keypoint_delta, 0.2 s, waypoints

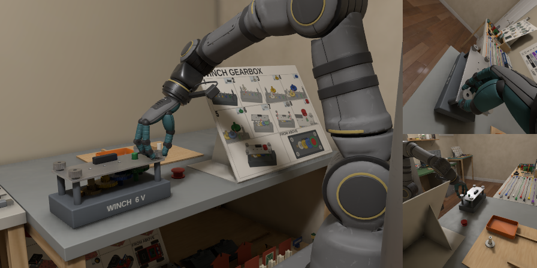R -92 189 727, 1 100 0, -89 1 -46, 17, tips 12 24 104, 21 53 106, 5 55 105. Base. Camera 290, 0 20 98, 100 1 0

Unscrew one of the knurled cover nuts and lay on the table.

R501500501508500476492500521t501500500i500503500m500502500 B500500500
